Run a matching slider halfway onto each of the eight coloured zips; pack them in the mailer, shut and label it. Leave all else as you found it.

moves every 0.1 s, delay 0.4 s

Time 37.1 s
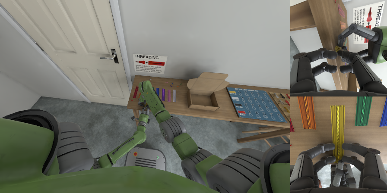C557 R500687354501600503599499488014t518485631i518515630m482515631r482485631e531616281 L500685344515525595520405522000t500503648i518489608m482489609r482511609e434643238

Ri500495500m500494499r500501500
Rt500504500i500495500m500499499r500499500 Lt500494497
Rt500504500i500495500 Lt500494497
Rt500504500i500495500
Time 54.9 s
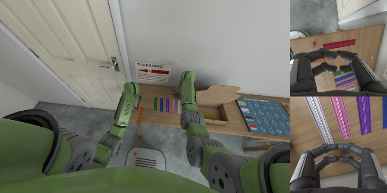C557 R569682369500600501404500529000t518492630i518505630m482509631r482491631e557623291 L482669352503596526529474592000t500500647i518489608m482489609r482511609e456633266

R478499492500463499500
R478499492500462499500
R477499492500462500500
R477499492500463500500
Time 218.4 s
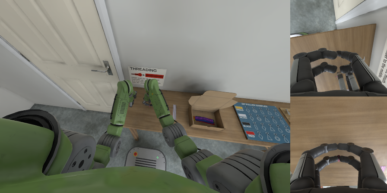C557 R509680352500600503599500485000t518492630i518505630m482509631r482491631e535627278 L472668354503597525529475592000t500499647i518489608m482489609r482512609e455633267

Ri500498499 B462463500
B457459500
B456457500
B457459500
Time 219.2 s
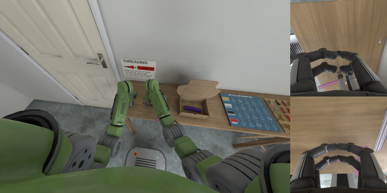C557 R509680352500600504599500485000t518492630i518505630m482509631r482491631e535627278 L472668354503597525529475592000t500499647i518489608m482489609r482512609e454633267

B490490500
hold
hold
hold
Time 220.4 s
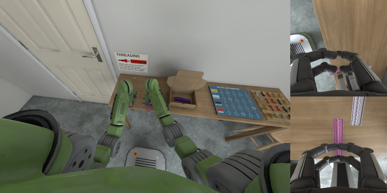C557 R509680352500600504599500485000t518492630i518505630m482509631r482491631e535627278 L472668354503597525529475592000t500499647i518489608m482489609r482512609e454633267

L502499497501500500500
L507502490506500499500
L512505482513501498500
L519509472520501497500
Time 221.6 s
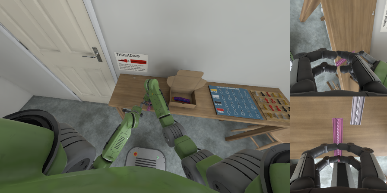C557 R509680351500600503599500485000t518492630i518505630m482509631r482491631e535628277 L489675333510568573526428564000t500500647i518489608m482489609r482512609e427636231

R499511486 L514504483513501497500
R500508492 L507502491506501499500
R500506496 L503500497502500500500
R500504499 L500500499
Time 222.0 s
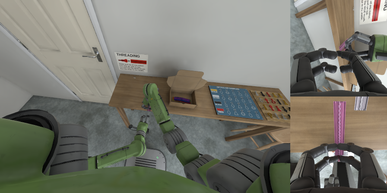C557 R507683342500600504599500486000t518492630i518505630m482509631r482491631e537631269 L501680319516534593522407530000t500499647i518489608m482489609r482512609e419638247

R500501500
hold
hold
hold
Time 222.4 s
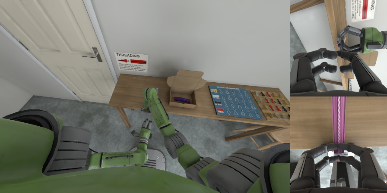C557 R506687339500600503599500486000t518492630i518505630m482509631r482491631e537633267 L503680316517526595521405522000t500499647i518489608m482489609r482512609e420639250

hold
hold
R501499499
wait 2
R501500500500502500500
R501500502500503499500
R501499503
R501499503
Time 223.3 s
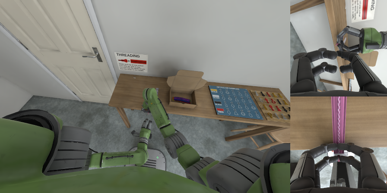C557 R506687339500600503599500486000t518492630i518505630m482509631r482491631e537633267 L503680316517526595521405522000t500499647i518489608m482489609r482512609e420639250

R501500503
R501500502
R501499501
Rt500502498i500496497m500493496r500507496
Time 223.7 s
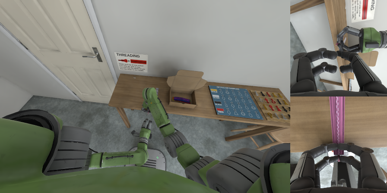C557 R507687341501600503599499483000t518492630i518505630m482509631r482491631e537632269 L503680316517526595521405522000t500499647i518489608m482489609r482512609e420639250

R500499497t500503498i500495497
R500499494
Rt500503499
Rt500501500i500498499m500495498r500505498
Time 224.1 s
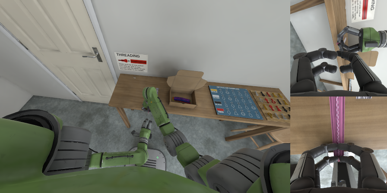C557 R507687342501600503599499483000t518492630i518505630m482509631r482491631e537632269 L503680316517526595521405522000t500499647i518489608m482489609r482512609e420639250

hold
hold
R500500499t500501499
R500499500 L501500503
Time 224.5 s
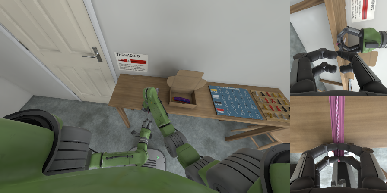C557 R507687340501600503599499483000t518492630i518504630m482509631r482491631e537632268 L503680316517526595521405522000t500499647i518489608m482489609r482512609e420639250

R501497502 L502502512
R502496506 L503505520
R502498510 L504506526500501500500
R502499511 L504506528
R502500509 L504504524
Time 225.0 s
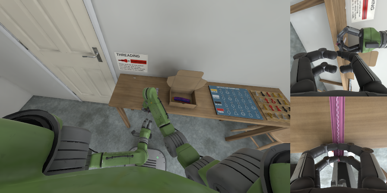C557 R507687341501600503599499483000t518491630i518504630m482509631r482491631e537632269 L503681317517526595521405522000t500499647i518489608m482489609r482512609e421639248

R502500505 L503503519
R501500501 L503501516
Rt500500499i500499499m500496498r500504498 L502500512
R500500499t500498500i500503500m500499498r500501498
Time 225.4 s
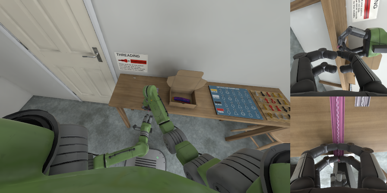C557 R507686345501600503599499483000t518491630i518504630m482509631r482491631e536631273 L505683329517526595521405522000t500499647i518489608m482489609r482512609e427641242

Rt500494500i500509500m500504499r500496499 L500500501
Rt500493501i500511500m500506499r500494499
Rt500495501i500509501m500507500r500493500
Rt500499500i500504500m500504500r500496500
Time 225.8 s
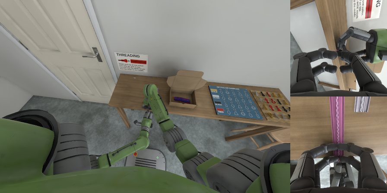C557 R508687346501600503599499483000t518491630i518505630m482509631r482491631e536631273 L506684336517526595521405522000t500499647i518489608m482489609r482512609e431642241

Ri500501500
hold
hold
hold
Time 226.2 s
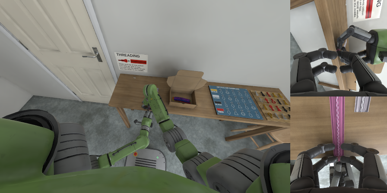C557 R508687346501600503599499483015t518484631i518515630m482515630r482485630e536631273 L506684336518526595521405522000t500499647i518489608m482489609r482512609e431642241

R501497499
R501495500501500501500 L501499500500500499500
R501496504 L501499501
R502499507 L501499502
R501502505
R500505501 L501500501
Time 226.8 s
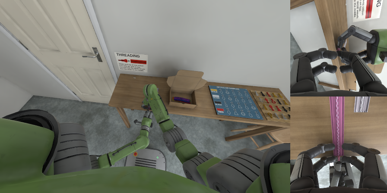C557 R508686346501600504599500483014t518485630i518515630m482515630r482485630e536631273 L506684336518526595520405522000t500499647i518489608m482489609r482512609e431642241

R500507499 L501500501
R500507499500500500500 L501499501
Rm500500501 L501500503
R501504498r500499502 L501501506
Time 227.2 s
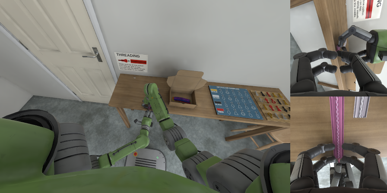C557 R508687349500600504599500483014t518485630i518515630m482515630r482485630e536630274 L506684337518526595520405522000t500499647i518489608m482489609r482512609e432642241

Ri500500501m500501502 L501501507
L502501508
Rt500499501m500502503 L502501510
Ri500501501r500498503 L502500511
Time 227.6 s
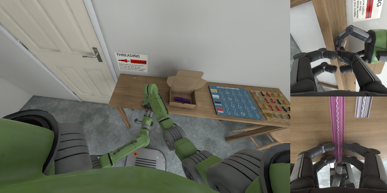C557 R508688349500600504599500483014t518485630i518515630m482514629r482485629e536630275 L506684339518526595520405522000t500500647i518489608m482489609r482512609e433643242

L502500511
L502500510
Rm500503503r500497503 L501501506t501501501
L501500502
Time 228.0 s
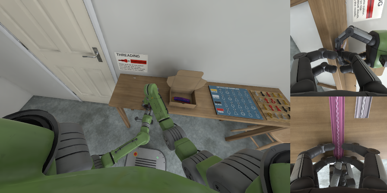C557 R508688350500600504599500483014t518485631i518515630m482514629r482486630e536630276 L507684343518526595520405522000t500500646i518489608m482489609r482512609e436643242

R501503497 L501497500
R501502497 L500494500
R501497498m500504503r500496503 L500492499
R500492498m500504503 L500492498
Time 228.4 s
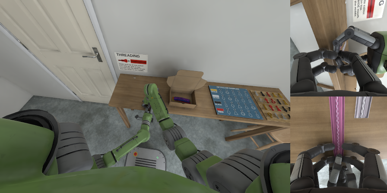C557 R508688349500600504599500483015t518485631i518515631m482514630r482486630e536630275 L507684345518526595520405522000t500501647i518489608m482489609r482512609e437644243

R500492500 L501495494t499499499
R501494503m500499499r500501499 L502498491
R502498507m500498498r500502498 L502502493
R502501510t500501500 L503506497
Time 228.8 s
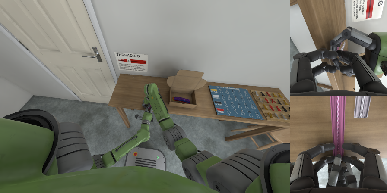C557 R508686349500600503599500483015t518484631i518516631m482517633r482483633e536630275 L507681345518526595520405522000t501501647i518489608m482489609r482512609e437643241

R502502508 L503507499
R501503503m500498499 L502506500
R501504500m500499499 L500506499
R500503499 L499504498
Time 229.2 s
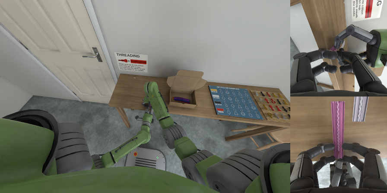C557 R509685352500600503599500483015t518484631i518516631m482517632r482484631e535629278 L508682343518526595520405522000t500500647i518489608m482489609r482512609e436643242

L500503499
hold
hold
Rt500503499i500497499m500498500r500503499 Lt501497499
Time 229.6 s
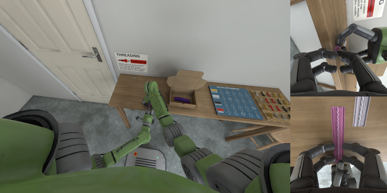C557 R509687353500600504599500483015t518485631i518516631m482515630r482484631e535629278 L508685343518526595520405522000t500501647i518489608m482489609r482512609e437644243

Rt500505499i500494499m500495500r500506499 Lt501496499
Rt500504500r500505500
Rt500503500i500495500m500495500r500505500 Lt501495499
Rt500503500i500495500m500495500r500505500 Lt501495498
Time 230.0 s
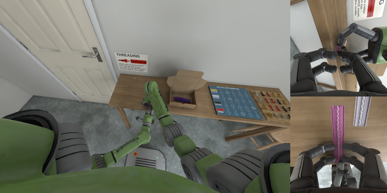C557 R509687353500600504599500483014t518486631i518515631m482515630r482485631e535629278 L509685343518526595520405522000t500502647i518489608m482489609r482512609e437644243

Rt500503500i500495500m500495500r500505500 L499501499
Rt500504500i500495500m500495500r500499500 Lt500495498
Rt500504500i500495500m500500499r500499499 Lt500494497
Rt500504500i500495500
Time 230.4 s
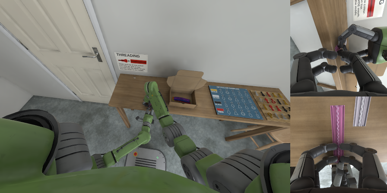C557 R509687353500600504599500483002t518491630i518509630m482510631r482491631e535629278 L509685343518526595520405522000t500502648i518489608m482489609r482512609e437644243

Rt500505499i500494499
Rt500505499 Lt500493497
Rt500506498
Rt500503497i500494496m500497499r500503499
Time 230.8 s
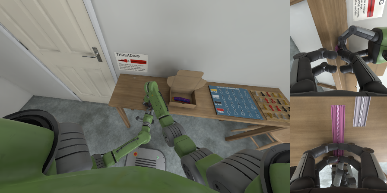C557 R509687353500600504599500483000t518493632i518506632m482509631r482490631e535629278 L509685343518525595520404522000t500502647i518489608m482489609r482512609e437644243

Rt500506495i500490493m500493497r500507497
R501500501t500505496i500490494m500494498r500506498 Lt500493497
R502500508m500494497
R504500515i500491495 Lt500492497
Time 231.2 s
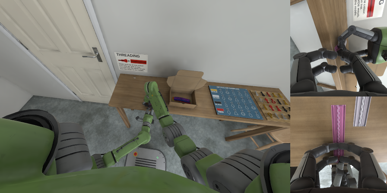C557 R509687353500600504599500483000t518494633i518506633m482509630r482490630e535629278 L509685343518525595520404522000t500501647i518489608m482489609r482512609e437644243

R504500519r500505497
R504500519 Lt500492496
R504500517
R503499513 L500502499
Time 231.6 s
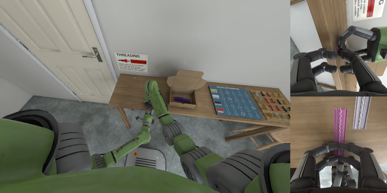C557 R510687357500600503599500483000t518494632i518505632m482509630r482491630e535627282 L509685343518525595520404522000t500501647i518489608m482489609r482512609e437644243

R502499507
hold
hold
hold
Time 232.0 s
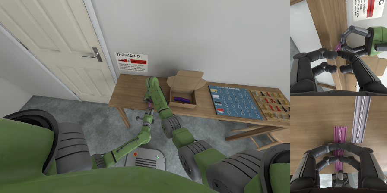C557 R511687364500600503599500483000t518494632i518505632m482509630r482491630e534624288 L509685343518525595520404522000t500500647i518489608m482489609r482512609e437644243

L499498498t501492496
L499493496
R500494499 L499489488
R500487499 L498487482t500499499
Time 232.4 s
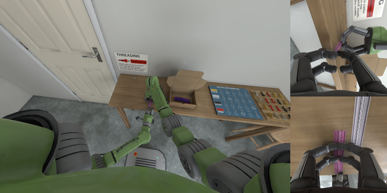C557 R511687364500600504599500483000t518494632i518505632m482509630r482491630e534623288 L509685343518525595520404522000t500500647i518489608m482489609r482512609e437644243

R500478499 L499490487t499505503
R501470499 L500496495t499507503
R506465499500502500500
R512465499500506500500 Lt500503501
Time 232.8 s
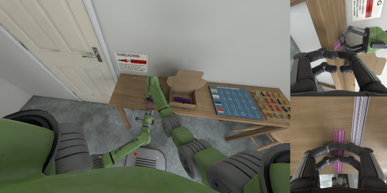C557 R511683364500600504599500483000t518494632i518505632m482509630r482491630e534623288 L508680337518526595520405522000t501493643i518489608m482489609r482512609e433642241

R523473497499514500500
R533481497499521501500
R538487497499525501500
R541489497499526500500 L501499500499500501500
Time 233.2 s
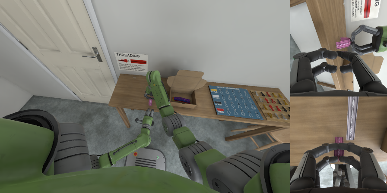C557 R514670364500600504598501479000t518494632i518505632m482509630r482491630e535620288 L508680337518526595520405522000t500500646i518489608m482489609r482512609e432642242

R542489497499526500500 L505493508491500502500
R541490496499525501500 L511487518483500503500
R541489497499525501500 L517487530477500504500
R541489497499525500500 L520490540474500505500
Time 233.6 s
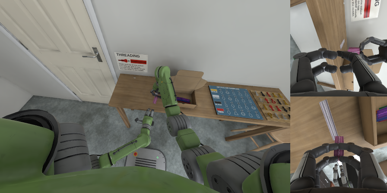C557 R532663363500600503582502442000t518494632i518505632m482509630r482491630e541619287 L508680338517529594521406525000t500500647i518489608m482489609r482512609e432642242

R541490497499525500500 L521491545473501505500
R541490497499525500500 L521492544473501505500
R541490497499526500500 L519492540476501505500
R541491498499526500500 L515492533479501504500
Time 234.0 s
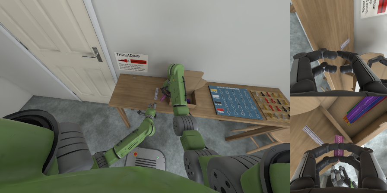C557 R548659362500600502557502418000t518494632i518505632m482509630r482491630e549618287 L514676350515556582525418551000t500500647i518489608m482489609r482512609e447642249

R541493500499525499500 L510494523485500503500
R539498501499524499500 L506496513491500502500
R533506501500522500500 L502498505496500501500
R526515501500517500500
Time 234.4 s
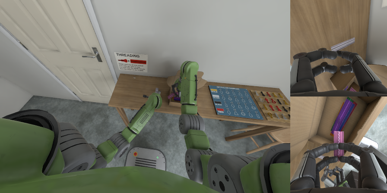C557 R566655361499600501521501402000t518494632i518505632m482509630r482491630e556616287 L522674367511582556531443576000t500500647i518489608m482489609r482512609e467636272

R515527501500510499500 L498499499500500500500
R505536500
R500536499 L499500500
R499531499
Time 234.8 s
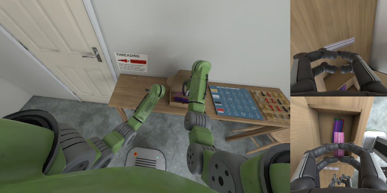C557 R581658362499600500489500401000t518494632i518505632m482509630r482491630e562617290 L524673371510587549532451581000t500500647i518489608m482489609r482512609e472633279

R498523499
R498517499
R499515499
R499513499
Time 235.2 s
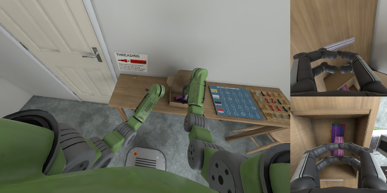C557 R583673362500600500486500401000t518494632i518505632m482509630r482491630e562623289 L524673371510587549532451581000t500500647i518489608m482489609r482512609e472633279

R499508499
R499502499m500495497
Rt500502497i500495496m500497498r500503498
Rt500496499i500503498m500502500r500499500
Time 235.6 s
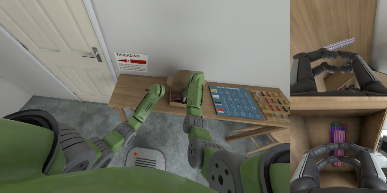C557 R582681362500600500486500401000t518494632i518505632m482509630r482491630e562626288 L524673371510587549532451581000t500500647i518489608m482489609r482512609e472633279

Rt500493499i500508498m500505500r500496500
Rt500493500i500508499m500506500r500495500 L499499499
hold
Rt500498500
Rm500500501
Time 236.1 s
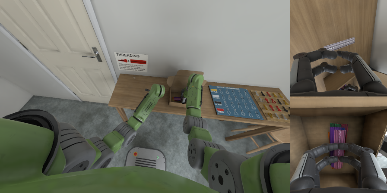C557 R582681362500600500486500401000t518492631i518506631m482509630r482490630e562626288 L524673371510587549532451581000t500500647i518489608m482489609r482512609e472633279

hold
hold
hold
hold
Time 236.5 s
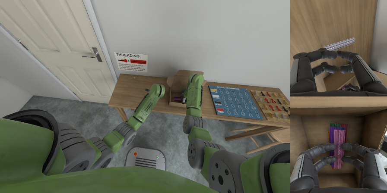C557 R582681362500600500486500401012t518486631i518513630m482514631r482486630e562626288 L523673371509587549532451581000t500500647i518489608m482489609r482512609e472633279

L499499499
R498498499 L498499499
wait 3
R499492499 L499507499
R499483499 L499516499
R499473499 L499520499
R499467499 L499519499
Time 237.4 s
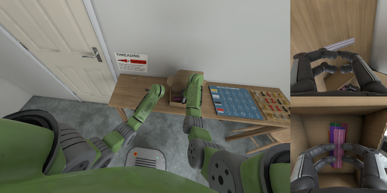C557 R582681362500600500486500401012t518486631i518513630m482514631r482486630e562626288 L523673371510587549532451581000t500500647i518489608m482489609r482512609e471633279

R499478499 L499515498
R499492499 L499509497
L498504492
L496501484
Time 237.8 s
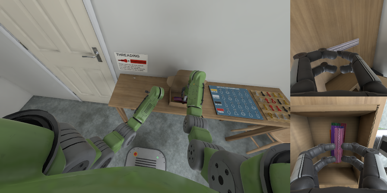C557 R582671362501600501486501401012t518486631i518514630m482514631r482486630e562623288 L523681371509587549532451581000t500500647i518489608m482489609r482512609e471634278

L494501473
L492501464t500498500
L491501458
L492501457t501497499
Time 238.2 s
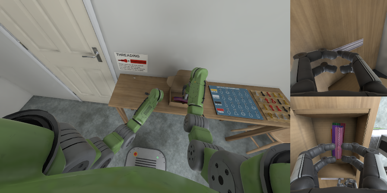C557 R582669362500600500486500401012t518486631i518514630m482514631r482486630e562622289 L522684368510586549532450581000t500502647i518489608m482489609r482512609e469636275

L492501462
L493501469t501497498
L496501479t500497499
L498500489
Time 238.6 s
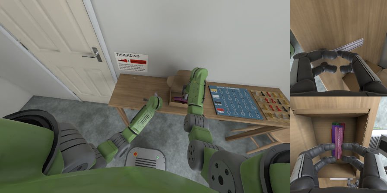C557 R582669362500600500486500401012t518486631i518514630m482514631r482486630e562622289 L519683351510586550532450581000t500501648i518489608m482489609r482512609e461639264

L498497495
L499493497
L499487499
R498497499501499499500t500498499i500503500m500503499r500498500 L496483500t500501500
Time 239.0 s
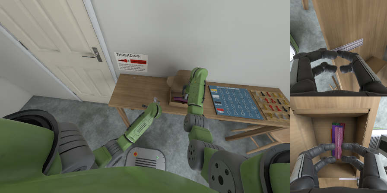C557 R582669362500600500486500401012t518486631i518514630m482514631r482486630e562622289 L518683342510586550532450581000t500500647i518489608m482489609r482512609e457640258

R488489502504494494500t500497499r500497500 L482484504497498500500t500502500
R476482505508489487500t500498500i500503500 L466488508495496500500
R465487508511485480500 L456491510494496500500
R457496510511482476500 L452492511494495500500
